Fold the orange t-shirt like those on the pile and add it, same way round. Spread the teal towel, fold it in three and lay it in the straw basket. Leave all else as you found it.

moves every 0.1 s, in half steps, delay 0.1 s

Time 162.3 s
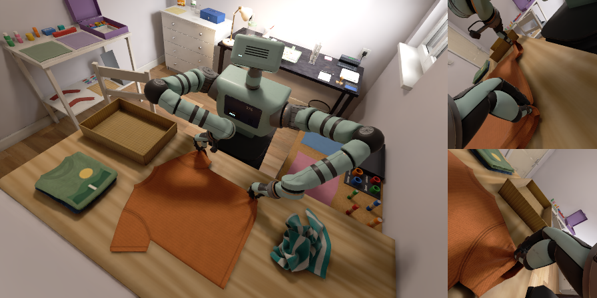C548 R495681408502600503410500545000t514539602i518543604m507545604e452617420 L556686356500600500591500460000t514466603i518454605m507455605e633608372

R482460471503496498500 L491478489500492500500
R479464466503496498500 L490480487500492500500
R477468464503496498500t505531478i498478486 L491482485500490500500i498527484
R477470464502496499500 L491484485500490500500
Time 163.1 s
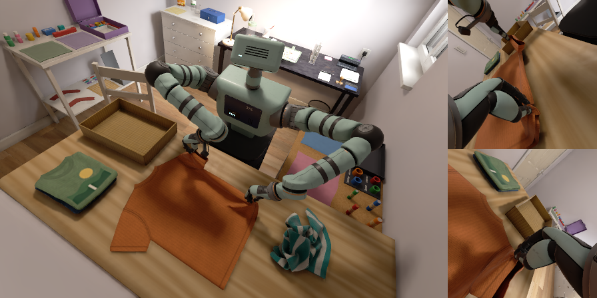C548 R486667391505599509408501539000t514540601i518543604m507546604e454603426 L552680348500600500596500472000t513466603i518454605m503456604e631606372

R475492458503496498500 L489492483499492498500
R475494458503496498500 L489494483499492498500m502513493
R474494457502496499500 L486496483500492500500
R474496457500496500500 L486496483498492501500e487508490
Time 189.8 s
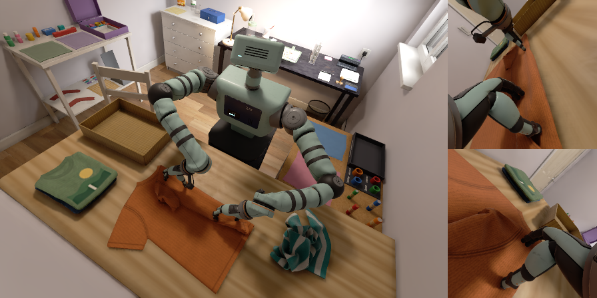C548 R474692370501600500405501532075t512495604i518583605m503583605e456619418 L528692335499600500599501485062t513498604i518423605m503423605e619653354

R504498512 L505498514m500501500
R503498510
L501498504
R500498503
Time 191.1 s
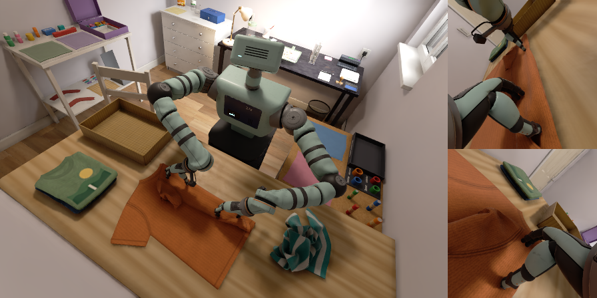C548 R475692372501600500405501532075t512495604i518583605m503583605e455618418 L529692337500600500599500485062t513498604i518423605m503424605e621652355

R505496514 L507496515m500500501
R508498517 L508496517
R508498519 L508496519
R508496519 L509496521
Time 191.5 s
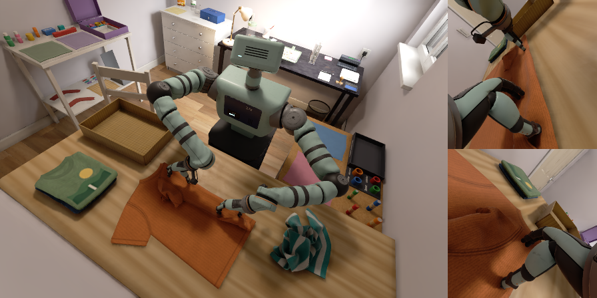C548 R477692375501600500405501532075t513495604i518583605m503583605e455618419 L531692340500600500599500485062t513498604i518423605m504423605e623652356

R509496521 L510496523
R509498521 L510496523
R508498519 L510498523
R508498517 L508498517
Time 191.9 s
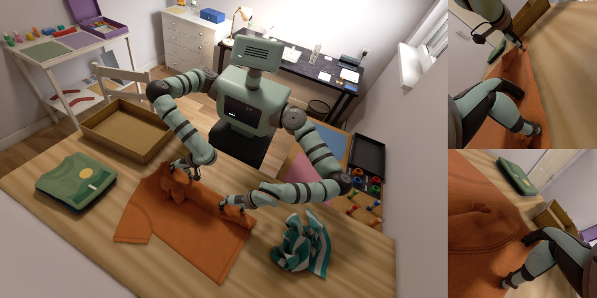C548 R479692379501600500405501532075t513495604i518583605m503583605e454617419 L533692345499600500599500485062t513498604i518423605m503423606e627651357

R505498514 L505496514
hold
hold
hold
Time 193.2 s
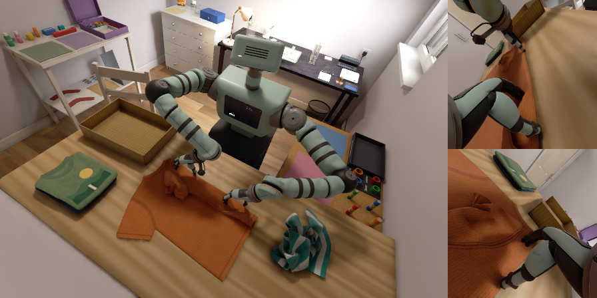C548 R483692385500600500405500531075t513495604i518583605m504583605e454617420 L538692351500600499599500486062t513498604i518423605m503423606e632649360

R511498514500498500500 L514500517502496499500
R511498511500498500500 L515498516
R514498512500496500500 L515498516500498500500i500501500m500501500
R514498512m500500501e502510496 L516498518
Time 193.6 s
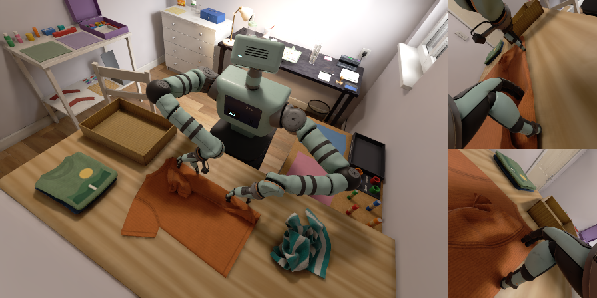C548 R485692388500600500404500529075t513495604i518583605m504583605e455617419 L541693354500600500599500488062t513498604i518423605m503423605e636647362

R516498511500498500500 L519498518500498500500m501502501
R516498511 L521498517
R519498511499498498500 L522498518500498500500
R519498511 L523498520500498497500
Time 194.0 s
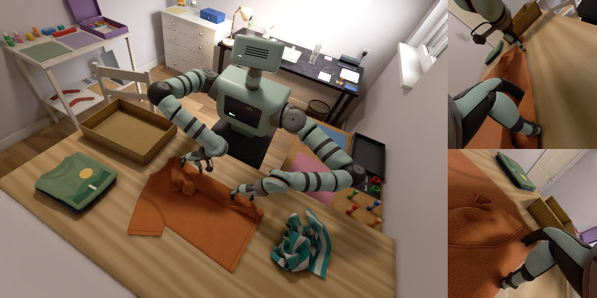C548 R489692389500600500404500528075t513495604i518583605m504584606e456618418 L544693357499600500599501490062t513498604i518424605m504423605e640645364

R519498511500498500500m500499500 L522498518500498497500
R516500508500498500500 L519498515500498500500
R512498506 L517498512m500501500
R509498505m499498500 L512498509
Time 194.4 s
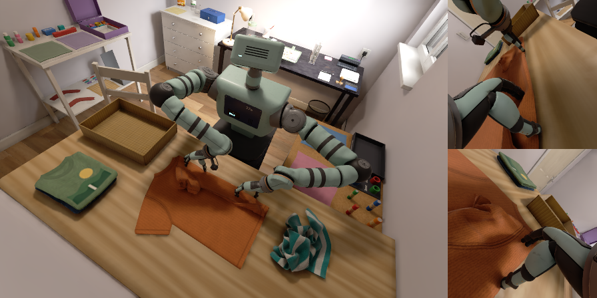C548 R493692391500600500403500526075t513495604i518583605m504584606e458618416 L550692361499600500600501492062t513498604i518424605m504424605e645641368

L505498506
hold
hold
R500498503500498500500m500499499
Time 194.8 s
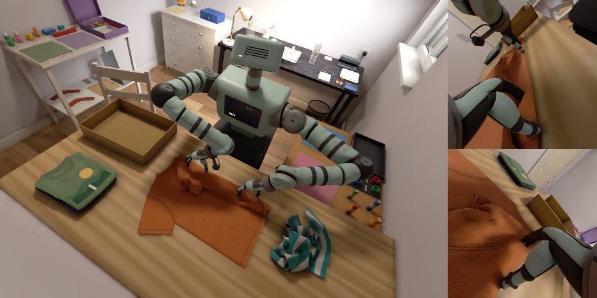C548 R494692391500600500403500526075t513495604i518583605m503583605e459619416 L551692362499600500600501491062t513498604i518424605m504424605e646641369

Lm499500500
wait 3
Rm501500501
hold
hold
Lm501500500
hold
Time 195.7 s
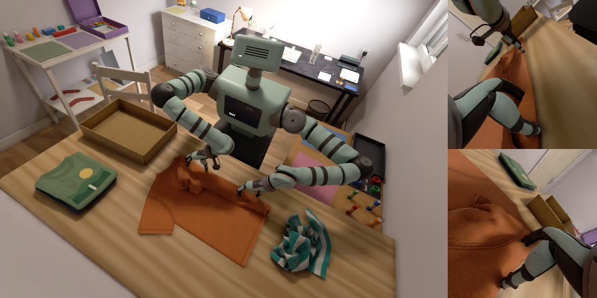C548 R494692391500600500403500525075t513495604i518583605m504583605e459618416 L551692362500600500600500491062t513498604i518424605m504424605e646641369

hold
R498476501499496498500t500501500 L500482500500496500500t500499500i500501500
R498454501499490498500t500508501i500496501m500498500 L502466496500492500500t500497500i500503500m500502500
R497444500500482500500t501521502i500487502m500493500 L502456493499486498500t500490500i500506500m500503500
R495444496500476500500t501528500i499483501m500490500 L501456489499482498500t501482499i500511500m500507500
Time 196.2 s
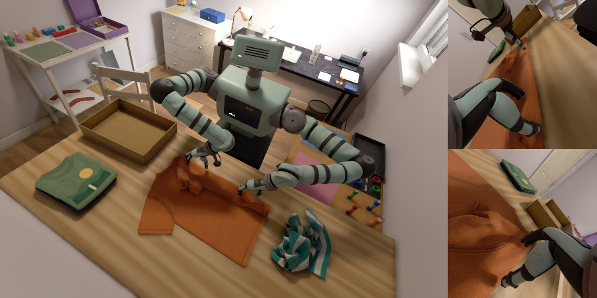C548 R494686391500600500402501520069t513499605i518581606m504582605e458614418 L551688360500600500600500496059t513496604i518425605m504425605e646638369

R490454490500470500500t500497499i500503499m500499500 L501466482500480500500t500498500i500502500m500501500
R485468481500468500500t500490498i500505498m499500500 L499474476500478500500m500501500
R481474472500470500500t499492499i500500499m500496500 L497478470500478500500
R476476466500470500500t500498500i500504500m500499500 L494480466500476500500t500503500i500499500m500502500
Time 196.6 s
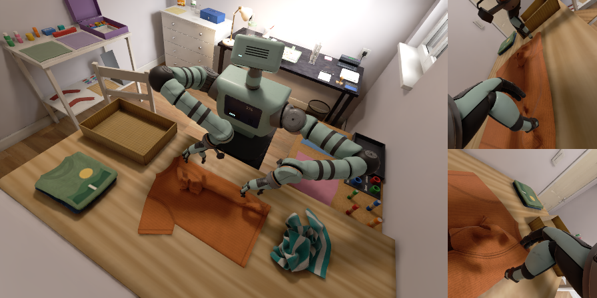C548 R491677387500600500400500497059t513505605i518577606m503577605e457605422 L552681355500600500599500512049t513491604i518429605m504428605e647634370

R473478462498468501500t500509500i500498501m500496500 L494484466500476500500
R471482459498468501500t500499500i500499500m500500499e478500514 L495484464500476500500t500499500i500502500m500502500
R469482453500468500500t500503500i500498500m500498500 L493486462499476498500t500496500i500503500
R466484450499468498500t500497500i500504499 L492486461497478500500t500498500i500502500m500502500
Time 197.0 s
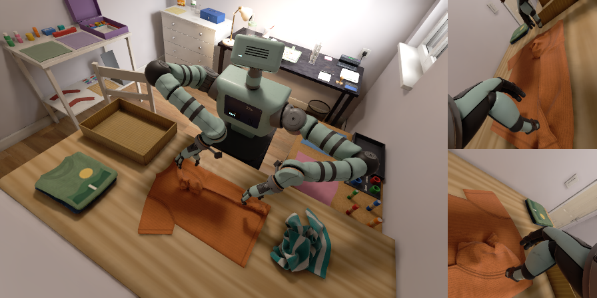C548 R485673376500600501405500470053t513508605i517574606m504573605e453602427 L550678346500600501595499533049t513491604i518430605m504430605e644634367

R464488447497468500500i500500499 L492488458498478501500t500494500i500504500m500502500
R464488447498470501500t500499499i500500499m500498500 L491490456500476500500t500499500i500501500
R465490449498470501500i500497500 L491492459500476500500t500496500i500503500
R465494449499468498500t500502500i500496500m500497500 L492492458497478500500t499500500i500501500m500502500
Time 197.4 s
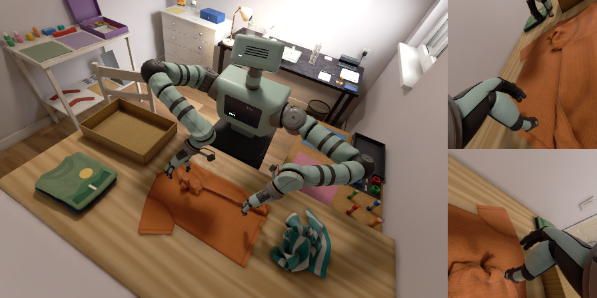C548 R478671365500600501413500450053t513507605i517575605m504572605e450603429 L549676337500600501588499547043t513488605i518433605m504431605e641635365

R466496450499468498500t500502500i500495500 L492494458497478500500t500497500i500503500m500501500
R468498452497468500500t500503500m500497500 L491496459498476501500t500499500i500501500m500502500
R468502452497468500500t500501500i500499500m500499500 L491500459500478500500t500497500i500502500
R468506452497470500500t500508500i500496500m500497500 L494504459499480498500t500499500i500501500m500503500
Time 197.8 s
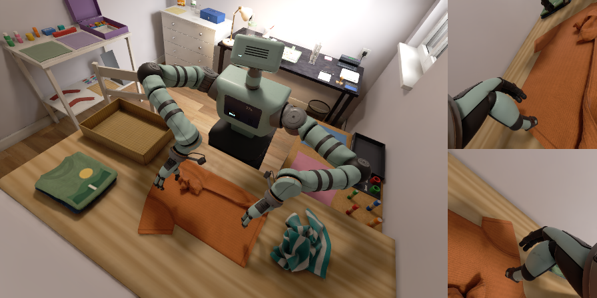C548 R470671354500600501428500430047t513510604i517570605m504569605e445607430 L547676326500600501579500562040t513486605i518435605m504433605e637636362

R469512451499470498500t500502500i500498500 L492508458497480500500t500497500i500503500m500501500
R469520451499468498500t500504500i500497500 L491510456498478501500t500493499i500505499m500502499
R468526449497468500500t501516497i500489499m500493499 L491514456500478500500t500499500i500501500m500501500
R467530447497468500500t500503500i500495500m500496500 L491518456499480498500i500501500m500502500
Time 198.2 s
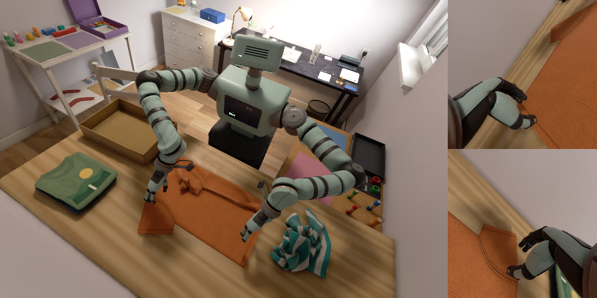C548 R462675340500600501450500413037t513516604i517566605m504565605e443617428 L545680315500600501566499575032t513481604i518439605m504435605e630640358

R468534446499468498500t500503500 L490520455497480500500i500499500m500502500
R468536446499470498500t499495501i501500500m500499500 L490522455498480501500t500501500i500501500
R472536451497472500500i500499500 L491522459498482501500t500497500i500502500m499500500
R475532458497476500500t500499500i500499500m499500500 L493520465497484500500t501493499i500504500m500501500
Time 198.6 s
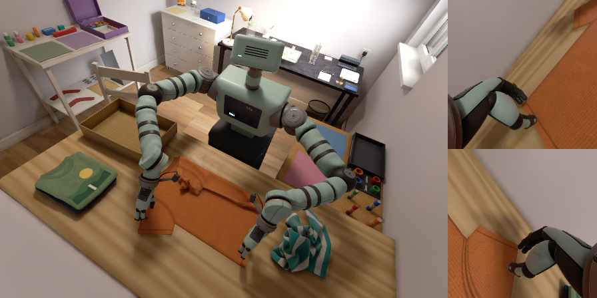C548 R456682329500600501469501405031t513518604i518562605m504562605e445625424 L543684305500600501556499583033t513483604i518439605m504437605e625643356

R481524469497482500500i500499500m500499500 L493514475499488498500t500499500i500501500m500500501
R488518481499488498500 L496508485500492500500i500499500m500502500
R495508494 L498502494498496501500m500502500
R501500502498498501500 Lt500502500
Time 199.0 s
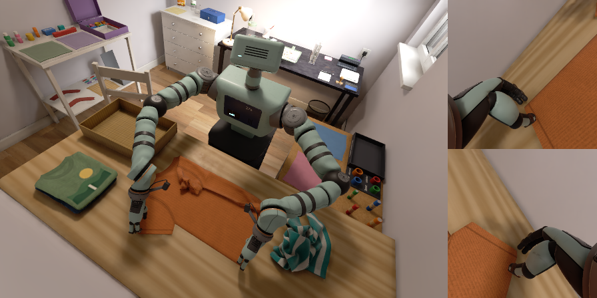C548 R452688322501600500481501402031t513518604i518561605m504561605e450634419 L542688299500600501548500588030t513481604i518440605m504438605e620646354

R501496504
hold
hold
R501502504 L500500503
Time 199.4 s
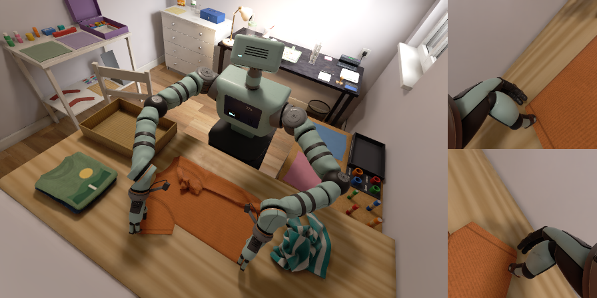C548 R452688322500600500482500402031t513518604i518561605m504561605e450634419 L542688299500600500548500588031t513482604i518439605m504439605e620646354

R501506507 L501506502
R499510508 L504510502
R497514510 L504514502
R497516510 L502514503
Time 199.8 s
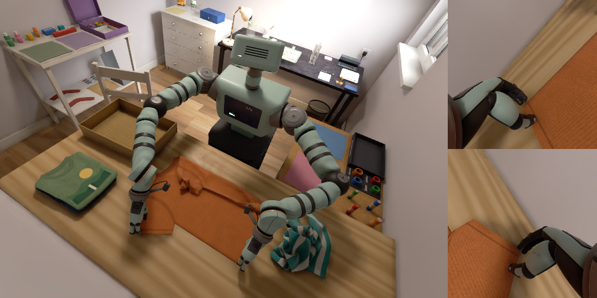C548 R452690323500600500482500402031t513518604i518561605m504561605e449635419 L543690299500600500548500588031t513482604i518439605m504439605e620647354

R499514508 L502512503
R501508507 L501508502
R501504507 L501504502
hold
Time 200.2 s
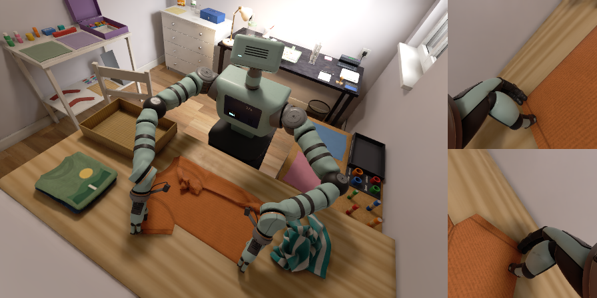C548 R451693324500600500482500402030t513518604i518561605m504561605e448637420 L543693299500600500548500588031t513483604i518439605m504439605e621649354

hold
hold
R501502504t500502500i500499500 L500502503t500498500i500501500
R501502507t500508499i500495499m500497499 L501502504t500492499i500505499m500502500
Rt501514497i500491498m500495499 L502502506t501486497i500509498m500504499
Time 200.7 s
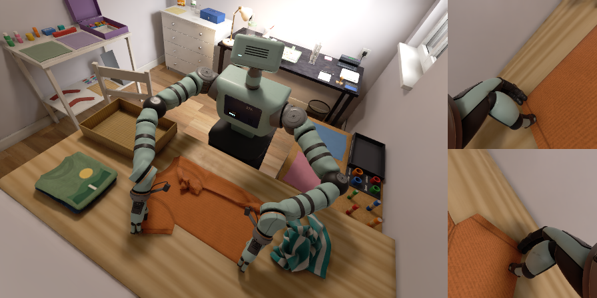C548 R451693324500600500482500402029t513519604i518561605m504561605e448637420 L543693299500600500548500588030t513482604i518440605m504439605e621649354

R501502507t501515497i499490498m500494499 L502502506t501485496i500510498m500505499
Rt501512497i499492498m500495499 Lt501488497i500508498m500505499
R501500507i500494499m500496499 L502500506t500492498i500505499m500504500
R501498507t500505498i500495499m500496499 Li500504499m500503500
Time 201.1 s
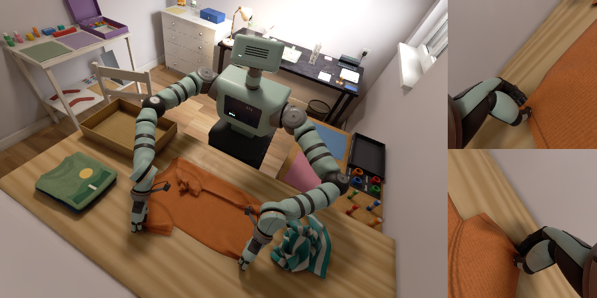C548 R452694325500600500482500402007t514533601i517551603m504555604e447637421 L543694300500600500548500588007t514467601i518450603m504445603e621649355

R501498507t500504499m500497500 L504498505t500496499m500503500
R501498507t500504499i500496499m500497500 L504498505i500504499
R501498507t500504499i500496499 L502498506t500496499i499504499m500502500
R502498509t500505499i500495499m500497500 L502498506t500495499i499505499m500502500
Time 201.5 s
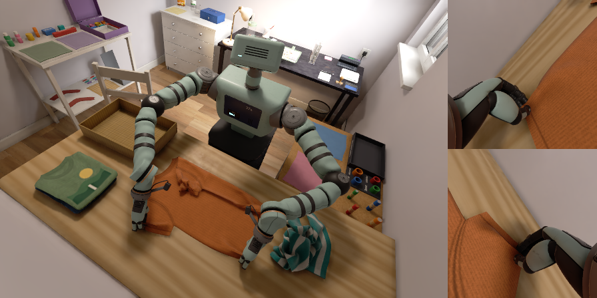C548 R452694326500600500482500402002t514535601i517549603m504551603e446636421 L544694301500600500548500588002t514465601i518451603m504449603e622649355

L502498506
R501498507t500506498i500494499m500497500 L502498506i500506499m500502501
R501498507 L502498506t501494498m500503500
R501498507t501507497i500493498m500497499 Li500507498
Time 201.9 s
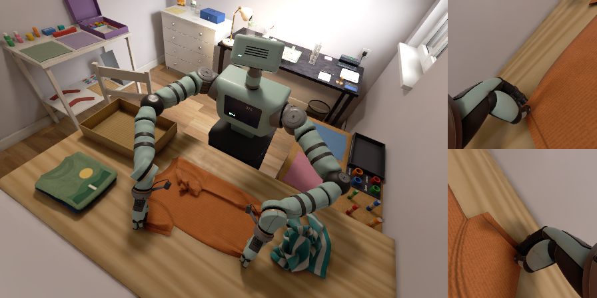C548 R452693327500600500482500402001t514535602i518549604m504550604e446636422 L544693301500600500548500588001t514465601i517451604m504450604e623648355

R501500507m500497499 L501500504t501493498i500507498
R501500507i499493498 L502500506m500502500
Rt500508497 L502500506m500503500
L501500504t500492497i500508497
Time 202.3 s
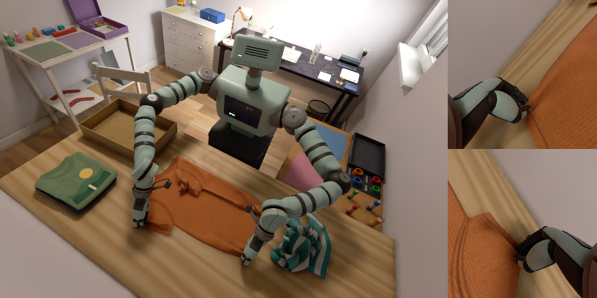C548 R452693327500600500482500402001t514535602i518548604m504548604e445635423 L545693302500600500548500588001t514465602i518452604m504451604e624648355

R501500504m500497499 Lt500491497m500503499
Rt501509497i500493497 Lm500503499
Li499509497
R500500503i500492497
L500500503
Rm500497499 Lm500503499
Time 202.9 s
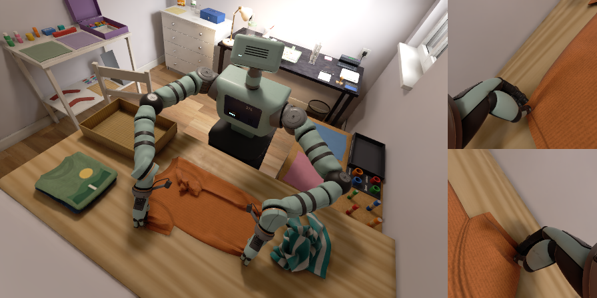C548 R452693328500600500482500402000t514535602i518548604m504548604e445635423 L545693302500600500548500588000t514465603i518452605m504453604e624648356

Lt501490496
R501492504498502501500 L500498503498498501500
R501480504497504502500 L501494504494498502500
R503464508495508504500t501510496m500497499 L502486506491500505500
R508452514492510506500 L503480508488500507500
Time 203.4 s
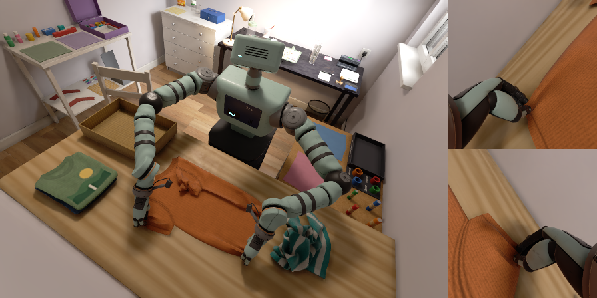C548 R452692328499600499480499402000t514535602i518548604m504548604e444634423 L545693302499600498548502588000t514465603i518452605m504454604e624648356

R512446521491512507500 L503478510483500508500
R514448527491512507500e488466517 L503480510483500508500
R516454531492512506500e489472516 L504482512485500509500i499510497
R519458534492512506500 L504484512485500509500
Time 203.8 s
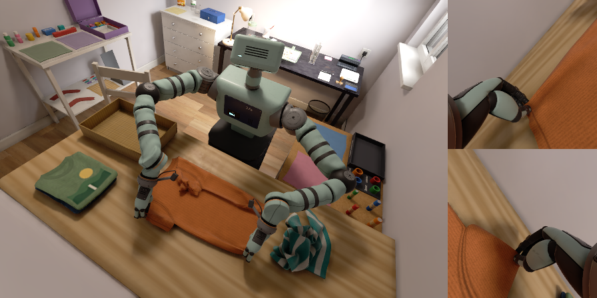C548 R454681331493599492472491404000t514535602i518548604m503548604e441625427 L545689303493599487547515587000t514464603i518452605m504454604e629648358

R519460538491512507500 L505486514485500509500
R520466542492512506500 L508488514485500507500t501489496m500503499
R523470546492512506500 L508488514485500507500i500510496e517498509
R526474546492510506500 L507490515486500508500
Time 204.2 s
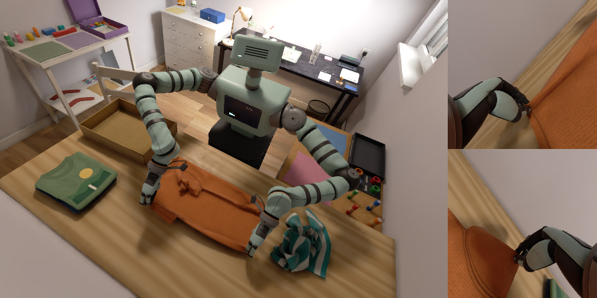C548 R459672340487598485463481409000t514535602i518548604m503548604e438616433 L547686305486595474546530584000t513465603i517452605m503454604e635648361

R524480547492510506500 L505492516486500508500m500503499
R525484549492510506500 L505492516485500507500
R526486550491510505500 L508494517485500507500i499511496
R526490550491510505500 L508496517486500508500
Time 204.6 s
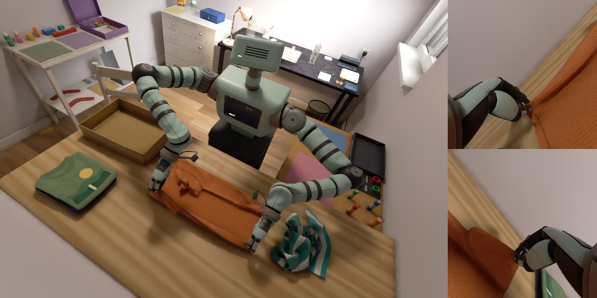C548 R465668350481596479457473414000t513535602i518548604m503548604e438610436 L548685308481591463544541580000t514464603i518452605m503455604e639649364

R526496550492510503500 L508496517486500508500m500503499
R526500550492510503500 L508498517486500508500t500488496
R528504549491510505500e527472489 L507500515485500507500
R528508549491512505500e536464485 L507502515485500507500t500488495
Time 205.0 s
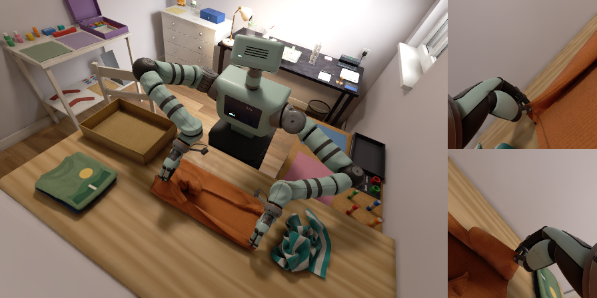C548 R470668359477594475452466419000t513536602i518548604m503548604e440606437 L550685311475586455541551576000t514464603i518452605m503455604e642651367

R528512549491512505500e548458480 L508502517485500509500m501504499
R527516548489510506500e567450476 L506502518485500509500t501488495i498512495
R522518541489510506500e576456471 L507504515483500508500m501504498
R518520536491510505500e575468469 L506506511485500507500
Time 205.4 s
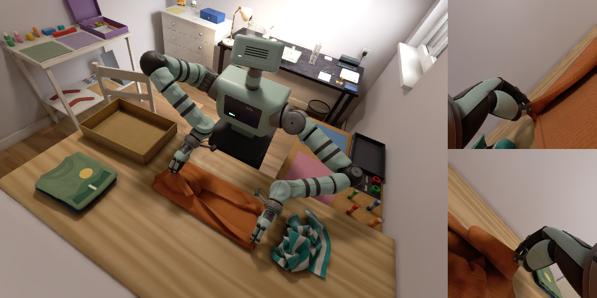C548 R476671369471590469447458426000t513536602i518548604m503548604e451596433 L551685314470578445537562569000t514464603i518452606m504455605e645655370

R515518529492508503500e563480474 L503504510489500506500
R509514521494506502500e545492480 L502502509491500505500t501488495
R504508512e523502487 L499500506
Re508504494 L498498504498500501500
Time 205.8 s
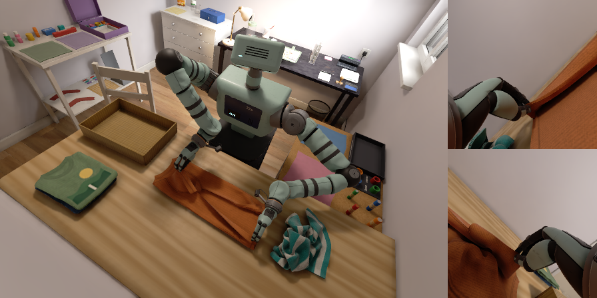C548 R479675375466587465444451433000t513536602i518548604m503548604e465591427 L552687315467571438534570563000t513464603i517452606m504455604e647660373

hold
hold
hold
hold
hold
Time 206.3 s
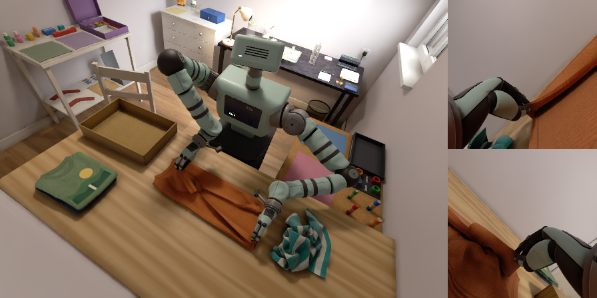C548 R480676376466587465444451433000t513536602i518548604m503548604e466591427 L552687315466571438534571562000t513464603i517452606m504455604e647661373

R499502506497502500500 L500498503
R502508509496504501500e519504488 L501500504498500501500
R504516512494506499500e534506481 L501502504497500502500
R507520512493508501500e537510476 L502504506496500501500
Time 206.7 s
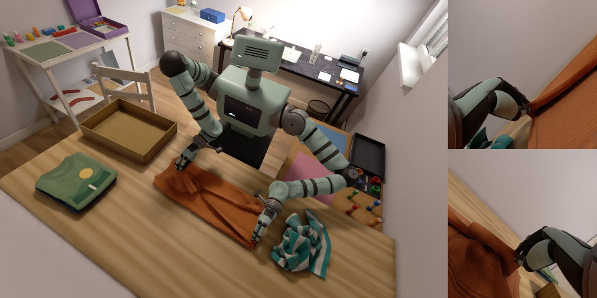C548 R480677377465587464443450435000t513536602i518548604m503548604e468591426 L552687315466570438533571562000t513464603i517452606m504455604e647661373

R507520512491508502500e536514475 L502506506496500501500
R504520512493508501500e533518477 L501506507497500502500
R503518510493506501500 L501502507
R504514512493506501500 L501502504497500500500
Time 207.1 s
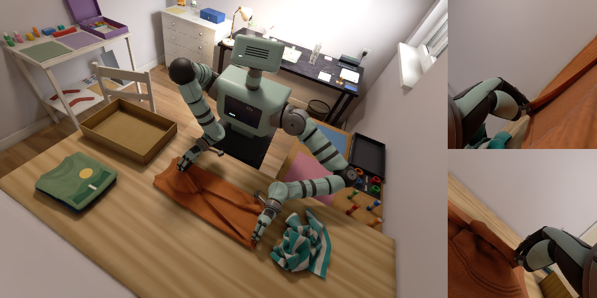C548 R481683379463584460439445442000t513536602i518548604m503548604e478595419 L553689316465568436532573560000t513464603i517452606m504455604e647664375

R503510510e521512488 L501502504
R502508506497504500500e521508491 L501500504498500501500
hold
hold
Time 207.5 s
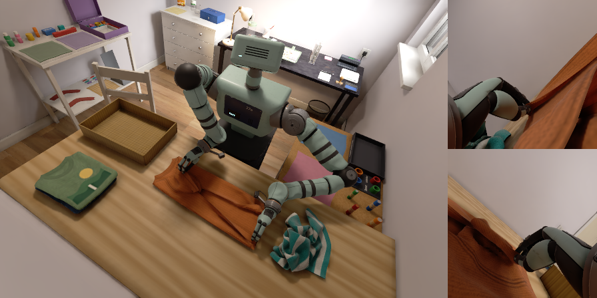C548 R482685380461583459438444445000t513536602i518548604m503548604e482597418 L553690317464567435532574559000t513464603i517452606m504455604e648665375

hold
hold
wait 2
Lt501489496i500512496
Rt501509497e508496501 Lt500496499i501507498m500500499
